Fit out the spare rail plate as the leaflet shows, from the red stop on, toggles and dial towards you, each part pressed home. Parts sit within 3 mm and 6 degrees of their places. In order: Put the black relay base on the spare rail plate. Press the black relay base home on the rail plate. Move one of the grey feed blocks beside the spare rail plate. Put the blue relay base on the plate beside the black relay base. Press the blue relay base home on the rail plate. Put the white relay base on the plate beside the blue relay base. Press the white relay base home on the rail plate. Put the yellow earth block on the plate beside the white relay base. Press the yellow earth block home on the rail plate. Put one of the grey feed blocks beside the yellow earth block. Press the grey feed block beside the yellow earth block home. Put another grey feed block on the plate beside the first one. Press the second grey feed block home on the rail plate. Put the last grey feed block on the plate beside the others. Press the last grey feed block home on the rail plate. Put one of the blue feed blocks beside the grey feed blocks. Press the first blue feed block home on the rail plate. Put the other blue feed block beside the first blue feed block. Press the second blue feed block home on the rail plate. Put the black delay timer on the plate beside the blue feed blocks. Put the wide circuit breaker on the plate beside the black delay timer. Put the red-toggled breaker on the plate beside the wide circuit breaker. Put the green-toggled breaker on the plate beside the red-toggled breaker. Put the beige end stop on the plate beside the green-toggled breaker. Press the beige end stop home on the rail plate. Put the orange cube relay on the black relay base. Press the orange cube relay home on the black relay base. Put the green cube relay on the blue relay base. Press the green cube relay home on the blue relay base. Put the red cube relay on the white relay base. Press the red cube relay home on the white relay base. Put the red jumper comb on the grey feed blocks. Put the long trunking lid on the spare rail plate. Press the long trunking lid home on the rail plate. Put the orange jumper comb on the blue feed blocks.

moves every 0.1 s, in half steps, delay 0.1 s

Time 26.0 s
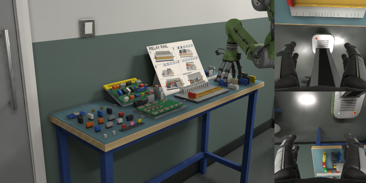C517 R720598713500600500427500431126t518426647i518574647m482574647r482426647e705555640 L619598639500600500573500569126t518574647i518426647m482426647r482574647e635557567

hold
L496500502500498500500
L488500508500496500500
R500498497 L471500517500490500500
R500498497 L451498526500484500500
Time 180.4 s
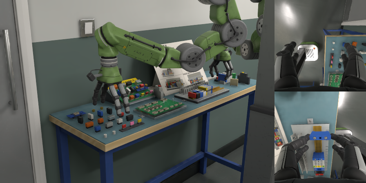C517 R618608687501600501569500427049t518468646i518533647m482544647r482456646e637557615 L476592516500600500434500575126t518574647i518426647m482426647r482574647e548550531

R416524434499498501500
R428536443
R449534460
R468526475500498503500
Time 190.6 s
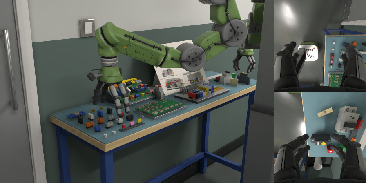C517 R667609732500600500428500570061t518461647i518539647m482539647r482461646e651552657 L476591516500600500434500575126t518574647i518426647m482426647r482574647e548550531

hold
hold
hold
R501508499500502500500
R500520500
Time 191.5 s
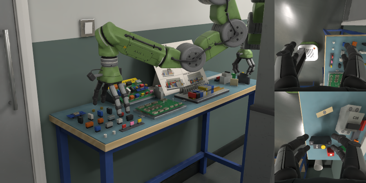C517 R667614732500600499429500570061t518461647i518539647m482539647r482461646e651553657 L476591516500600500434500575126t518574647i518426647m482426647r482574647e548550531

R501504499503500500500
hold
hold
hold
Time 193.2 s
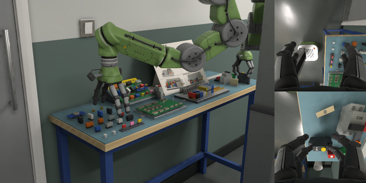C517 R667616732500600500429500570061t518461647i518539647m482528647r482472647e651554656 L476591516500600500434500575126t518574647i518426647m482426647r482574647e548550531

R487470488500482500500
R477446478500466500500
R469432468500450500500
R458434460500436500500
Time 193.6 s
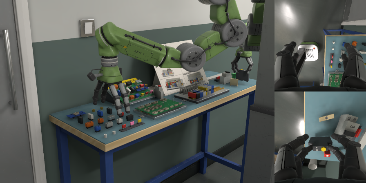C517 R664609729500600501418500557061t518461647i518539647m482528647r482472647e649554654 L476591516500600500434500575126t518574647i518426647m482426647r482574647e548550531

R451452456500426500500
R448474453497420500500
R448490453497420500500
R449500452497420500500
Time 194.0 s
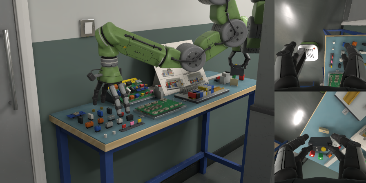C517 R654600721500600501400500508061t518461647i518539647m482528647r482472647e645556647 L476591516500600500434500575126t518574647i518426647m482426647r482574647e548550531

R448500453500420500500
R449500452500420500500
R451498453499420501500
R451498453499420501500
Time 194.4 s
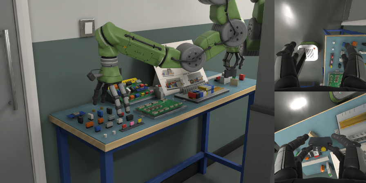C517 R643601711500600501412501453061t518461647i518539647m482528647r482472647e641558637 L476591516500600500434500575126t518574647i518426647m482426647r482574647e548550531

R449498455499422501500
R449500455500422500500
R449500455500420500500
R451500453499420501500
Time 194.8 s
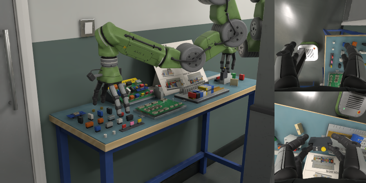C517 R632600702500600500450500413061t518461647i518539647m482528647r482472647e638558629 L476592516500600500434500575126t518574647i518426647m482426647r482574647e548550531

R451498453499420501500
R451498453500420500500
R449500455500422500500
R449504455499422501500
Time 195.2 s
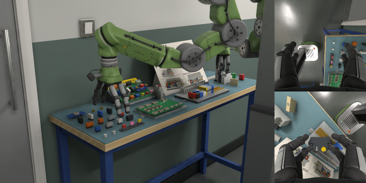C517 R622600693500600500506500400061t518461647i518539647m482528647r482472647e636557620 L476592516500600500434500575126t518574647i518426647m482426647r482574647e548550531

R451510456499422501500
R456522459500430500500
R464534466500440500500
R475534474499458501500e502496480 Le500502500
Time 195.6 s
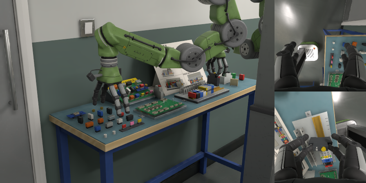C517 R611604684501600500555500416061t518461647i518539647m482528647r482472647e636556614 L476592516500600500434500575126t518574647i518426647m482426647r482574647e548550531

R485524483499474501500
R494512492499488501500
hold
R503498500501500501500
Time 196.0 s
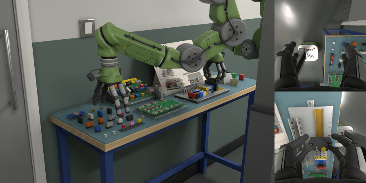C517 R608608681501600499568499427061t518461647i518539647m482528647r482472647e637556611 L476592516500600500434500575126t518574647i518426647m482426647r482574647e548550531

hold
R501498499
Re499512501
R499504499
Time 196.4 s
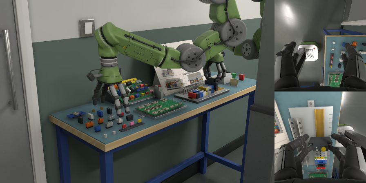C517 R608608681500600500568500427061t518461647i518539647m482528647r482472647e637556611 L476592516500600500434500575126t518574647i518426647m482426647r482574647e548550531

R497508497501498499500
R497506497
R501506499501500499500
R503506500
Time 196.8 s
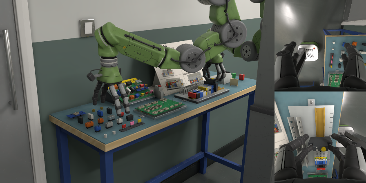C517 R607610681501600500569500428061t518461647i518539647m482528647r482472647e637558611 L476592516500600500434500575126t518574647i518426647m482426647r482574647e548551531

R501506499
R501504499
R503504500
hold
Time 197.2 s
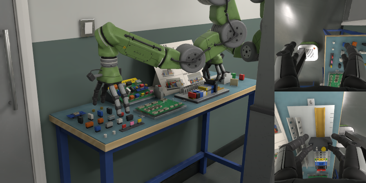C517 R607611681501600501569500427061t518461647i518539647m482528647r482472647e637559610 L476592516500600500434500575126t518574647i518426647m482426647r482574647e548551531

hold
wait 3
R503502500
hold
hold
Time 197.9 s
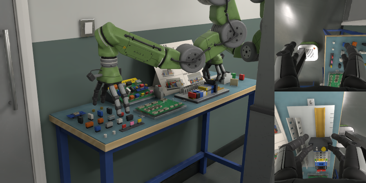C517 R608611681501600501569500427061t518461647i518539647m482528647r482472647e637559611 L476592516500600500434500575126t518574647i518426647m482426647r482574647e548551531

hold
R504510498
R504518498
R503524497
R503530497500500500500m500497500r500502500
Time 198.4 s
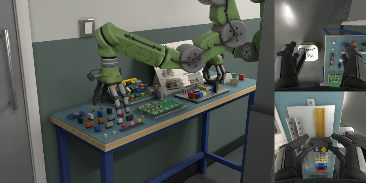C517 R608612681501600501569500427061t518461647i518539647m482528646r482472646e637559610 L476592516500600500434500575126t518574647i518426647m482426647r482574647e548551531

R504532498
R504534498m500498501r500502501
R504534498
hold
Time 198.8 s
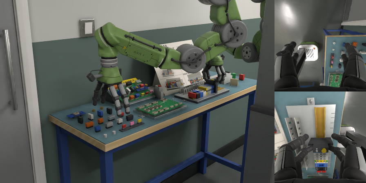C517 R608613681500600501569501427061t518461647i518539647m482529645r482473645e637560611 L476592515500600500434500575126t518574647i518426647m482426647r482574647e548551531

hold
R504512498
R504494498
R503492500
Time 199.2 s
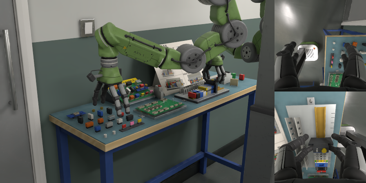C517 R608613681500600500569501427061t518461647i518539647m482529645r482472646e637560611 L476592515500600500434500575126t518574647i518426647m482426647r482574647e548551531

Rr500504500
R501496499
hold
Rm500508500r500491500
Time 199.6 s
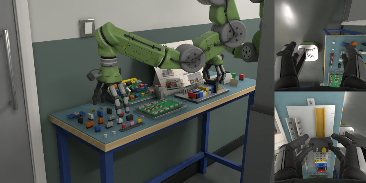C517 R608612681501600501569500427061t518461647i518539647m482530647r482472647e637559610 L476592516500600500434500575126t518574647i518426647m482426647r482574647e548551531

Rm500512500r500489500
Rm500512500r500489500
Rm500504500
Rm500499499r500499499
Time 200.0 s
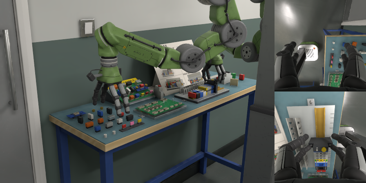C517 R608612681501600501569500427061t518461647i518539647m482540647r482463647e637559610 L476592516500600500434500575126t518574647i518426647m482426647r482574647e548551531

Rm500497499
Rr500502500
Rm500499500r500501500
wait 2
R503488500m500501500r500499500
R503478500
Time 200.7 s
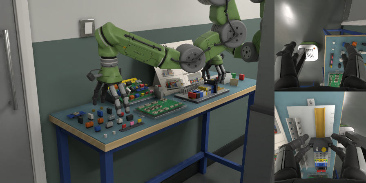C517 R608612681501600501569500427061t518461647i518539647m482538646r482462647e637559610 L476592516500600500434500575126t518574647i518426647m482426647r482574647e548551531

R507472507500508500500
R516472518500518500500
R528476537500534500500
R541486553500548500500
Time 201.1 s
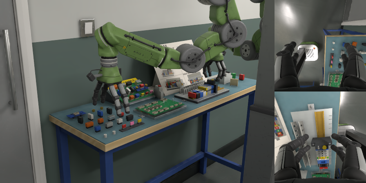C517 R609606684501600501562500422061t518461647i518539647m482539646r482461647e636558612 L476592516500600500434500575126t518574647i518426647m482426647r482574647e548551531

R552492571499564501500
R560498582500574500500
R563498587500580500500
R563498587500580500500
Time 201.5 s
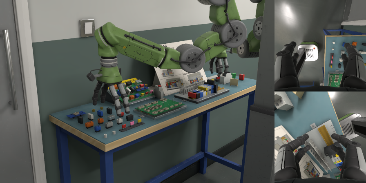C517 R620605699501600500520499402061t518461647i518539647m482539646r482461647e635557623 L476592516500600500434500575126t518574647i518426647m482426647r482574647e548551531

R565498586501580501500
R563498585503580500500
R563498585503580500500
R562500583501578499500
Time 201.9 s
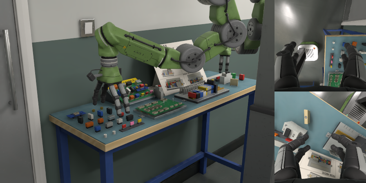C517 R633605717500600499463499407061t518461647i518539647m482539646r482461647e637555639 L476592516500600500434500575126t518574647i518426647m482426647r482574647e548551531

R556506575501570499500
R547512564503558500500
R532516544503542500500
R519516526503526500500
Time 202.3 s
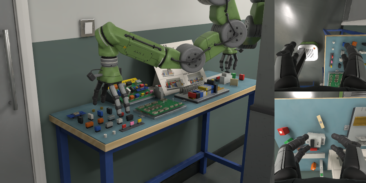C517 R644607732499600499425499434061t518461647i518539647m482539646r482461647e641551654 L476591516500600500434500575126t518574647i518426647m482426647r482574647e548551531

R509510511503512500500
hold
hold
hold
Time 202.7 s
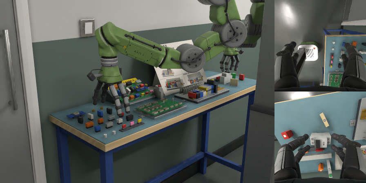C517 R645609734499600500420500440061t518461647i518539647m482539646r482461647e642550657 L476591516500600500434500575126t518574647i518426647m482426647r482574647e548551531

hold
hold
R500498497
hold
hold
R500498497
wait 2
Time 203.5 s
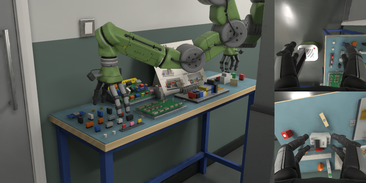C517 R645608734499600500420500440061t518461647i518539647m482539646r482461647e642550657 L476591516500600500434500575126t518574647i518426647m482426647r482574647e548551531

R500508500
R499520501499498499500
R499528499
R501528499
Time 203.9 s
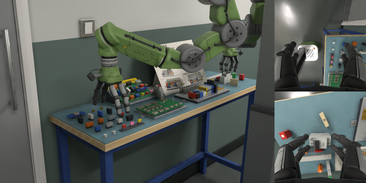C517 R645611734500600500421500439061t518461647i518539647m482539646r482461647e642550657 L476591516500600500434500575126t518574647i518426647m482426647r482574647e548551531

R500524497
R500516497
hold
hold
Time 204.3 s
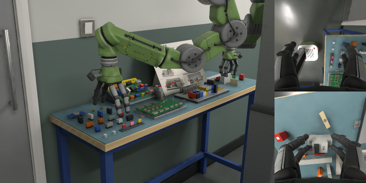C517 R645616734500600499421500439061t518461647i518539647m482539646r482461647e642551658 L476591516500600500434500575126t518574647i518426647m482426647r482574647e548551531

R501498499
hold
Rm500490500r500509500
Rr500511500
Rm500490500r500511500
Rm500494500
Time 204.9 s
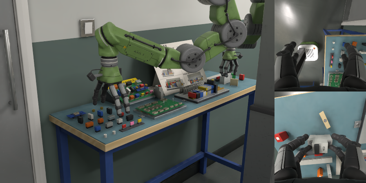C517 R645616734500600500421500439061t518461647i518539647m482533646r482468647e642551657 L476591516500600500434500575126t518574647i518426647m482426647r482574647e548551531

Rr500507499
Rm500494500r500509499
Rm500491500r500511498
Rm500490500r500512498
Rm500488499r500513497
Rm500486497
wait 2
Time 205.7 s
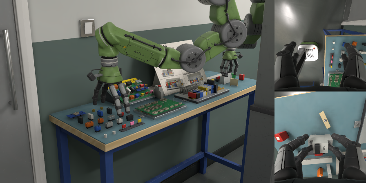C517 R645616734500600500421500439061t518461647i518539647m482528648r482472647e642551658 L476591516500600500434500575126t518574647i518426647m482426647r482574647e548551531

R500486497
R498468496501502499500
R494442489501508499500
R484426474500518500500
R467434450500536500500
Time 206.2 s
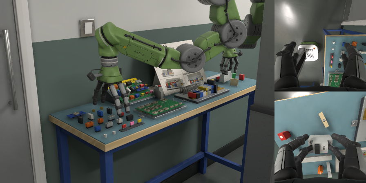C517 R644610734501600500419500441061t518461647i518539647m482528648r482472648e641551656 L476591516500600500434500575126t518574647i518426647m482426647r482574647e548551531

R451454426499554501500
R437478407499570501500
R429490397499578501500
R426498392499582501500
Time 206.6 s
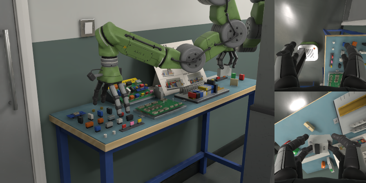C517 R635601721500600500404500472061t518461647i518539647m482528648r482472648e638555645 L476591516500600500434500575126t518574647i518426647m482426647r482574647e548551531

R425498393499582501500
R425502393499582501500
R429506394497582503500
R435522403497576503500
